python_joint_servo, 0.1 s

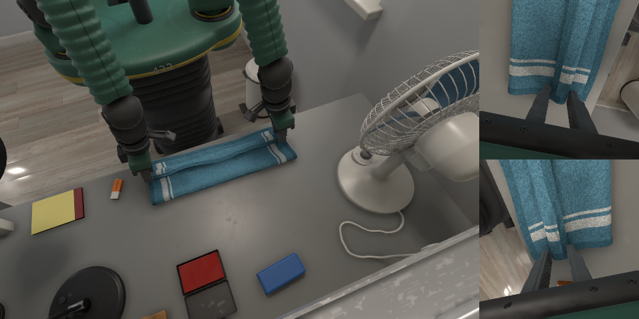R joints -26 39 -12 122 -6 24 115, 404 -143 34, -1 -18 -98, 100 -4 0, 27. L joints -11 40 -17 120 2 20 84, 428 267 35, 0 17 -99, -100 4 0, 28. Torso joints 628. Base. Camera 780 10 655, -45 16 -88, 37 93 -2
right.servo_j([-0.459, 0.672, -0.203, 2.127, -0.099, 0.414, 2.000])
right.gripper.move(0.027)
left.servo_j([-0.185, 0.692, -0.289, 2.101, 0.029, 0.357, 1.465])
left.gripper.move(0.028)
torso.move(0.628)
base.move(0.000, 0.000, 0.000)

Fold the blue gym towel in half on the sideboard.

right.gripper.move(0.028)
left.servo_j([-0.182, 0.693, -0.288, 2.101, 0.029, 0.355, 1.463])
